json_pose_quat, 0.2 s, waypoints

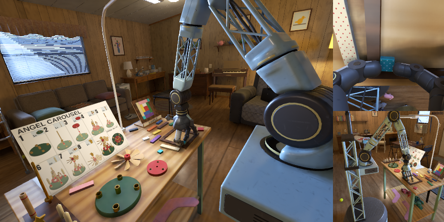R 520 -137 21, 1 -6 -100, 10 -99 6, 17, tips 0 -24 158, 30 105 171, 0 17 160, -30 106 170. Base. Camera 91 484 493, 62 -71 -35, -77 -64 -7
{"arm": {"position": [0.520, -0.137, 0.021], "rotation": [0.029, 0.998, 0.052, 0.002], "gripper": 0.017, "thumb": [0.000, -0.024, 0.158], "index": [0.030, 0.105, 0.171], "middle": [0.000, 0.017, 0.160], "ring": [-0.030, 0.106, 0.170]}, "base": [0.000, 0.000, 0.000]}

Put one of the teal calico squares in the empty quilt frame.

{"arm": {"position": [0.521, -0.136, 0.029], "rotation": [0.028, 0.998, 0.051, 0.002], "gripper": 0.020, "index": [0.030, 0.107, 0.170], "middle": [0.000, 0.020, 0.160], "ring": [-0.030, 0.108, 0.169]}}
